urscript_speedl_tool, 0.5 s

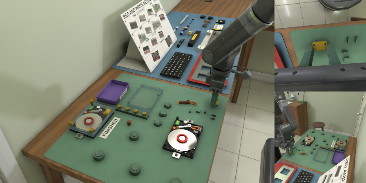R 295 594 747, 0 100 0, -42 0 -91, 33. Base. Camera 616, -1 59 81, 100 2 0

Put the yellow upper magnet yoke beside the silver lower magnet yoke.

speedl(in_tool([-0.004, 0.028, -0.062, 0.00, 0.00, 0.00]), a=5)
rq_move(254)
set_base([0.000, 0.000, 0.000])
